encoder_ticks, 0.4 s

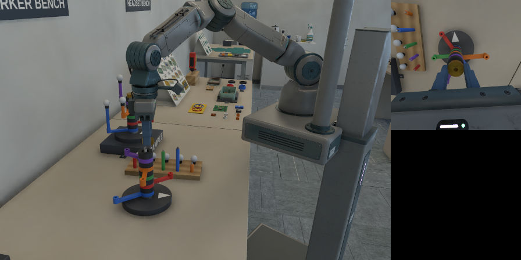R joints -46 58 51 73 -45 70 -123, 247 594 209, -1 -1 -100, -67 74 -1, 31. Torso joints 604. Base. Camera -360 1142 563, 58 -72 -37, -77 -63 3
1529,2712,2631,2884,1537,2840,643,31,604,0,0,2048

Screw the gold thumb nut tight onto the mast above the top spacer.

1526,2728,2623,2871,1528,2828,636,0,604,0,0,2048
